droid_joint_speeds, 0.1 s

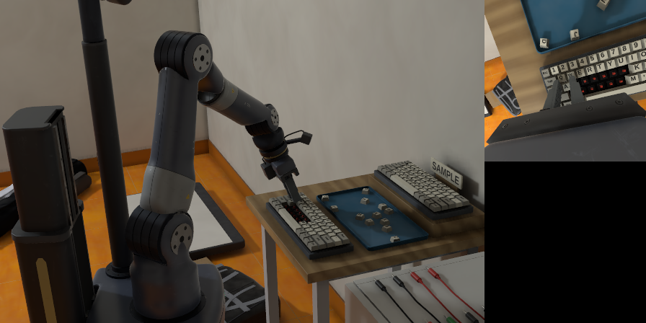R joints -55 24 100 -19 41 50, 349 338 46, 32 10 -94, 31 -95 1, 19. Torso joints 373. Camera 300 -1347 816, -4 93 -37, 100 2 -6

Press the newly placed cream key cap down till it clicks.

[0.01, -0.05, -0.02, 0.03, 0.07, -0.04, 0.83, 0.000]
